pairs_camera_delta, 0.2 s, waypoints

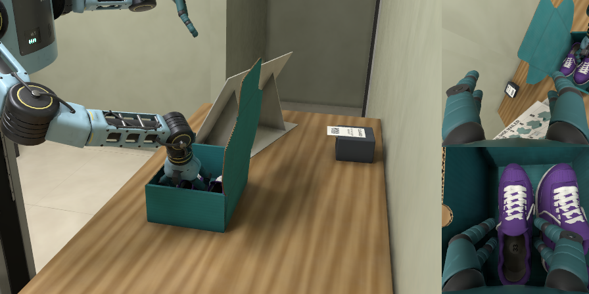R -85 107 1245, 6 64 77, 97 15 -20, 59, tips 19 -37 130, 19 37 131, -19 37 131, -19 -38 131. L -29 -348 1252, 73 67 -16, -67 74 6, 112, tips 19 66 131, 19 -66 131, -19 -66 131, -19 66 131. Base. Camera 636, 1 -92 -40

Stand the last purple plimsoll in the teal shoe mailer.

R: position x=+0 y=-3 z=-1 rotation rx=+0.0 ry=-0.3 rz=-0.1 grip=+1 thumb thumb_x=+0 thumb_y=+1 thumb_z=+0 index index_x=+0 index_y=+0 index_z=+0 middle middle_x=+0 middle_y=+2 middle_z=+0 | L: position x=+4 y=+4 z=+0 rotation rx=-0.1 ry=+0.2 rz=+0.4 thumb thumb_x=+0 thumb_y=-6 thumb_z=+0 index index_x=+0 index_y=+6 index_z=+0 middle middle_x=+0 middle_y=+6 middle_z=+0 ring ring_x=+0 ring_y=-6 ring_z=+0 | base forward=-1 left=+1 turn_left=+0.0
